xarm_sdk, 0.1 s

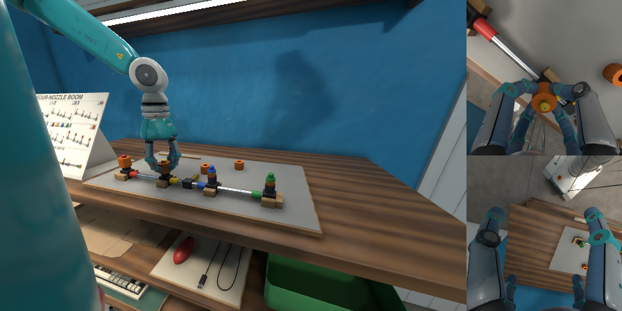R 417 -21 360, 0 0 -100, 0 100 0, 126, tips 0 -73 123, 72 0 123, 0 72 123, -72 0 123. L 269 478 72, 0 1 -100, 86 52 0, 24, tips 0 19 123, 19 0 122, 0 -19 122, -19 0 122. Base. Head 47 19. Camera 140 68 234, 64 69 -33, 73 -68 0
right.set_servo_cartesian([417.5, -21.3, 360.3, 180.0, -0.1, -179.9])
right.set_gripper_position(850)
right.move_thumb(0.0, -72.6, 123.2)
right.move_index(72.4, 0.0, 123.3)
right.move_middle(0.0, 72.4, 123.3)
right.move_ring(-72.4, 0.0, 123.3)
left.set_servo_cartesian([268.6, 478.0, 72.4, 179.7, -0.3, 121.1])
left.set_gripper_position(162)
left.move_thumb(0.0, 18.6, 122.8)
left.move_index(19.0, 0.0, 122.5)
left.move_middle(0.0, -18.9, 122.2)
left.move_ring(-18.6, 0.0, 122.1)
base.move(0.0, 0.0, 0.0)
head.move(47.0, 19.0)

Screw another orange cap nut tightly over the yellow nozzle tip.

right.set_servo_cartesian([417.5, -21.1, 360.2, 180.0, -0.1, -179.9])
left.set_servo_cartesian([268.5, 478.7, 71.2, 179.8, -0.3, 97.6])
left.set_gripper_position(64)
left.move_thumb(0.0, -1.4, 111.8)
left.move_index(-8.0, 0.0, 105.5)
left.move_middle(0.0, 8.1, 106.2)
left.move_ring(6.4, 0.0, 107.1)
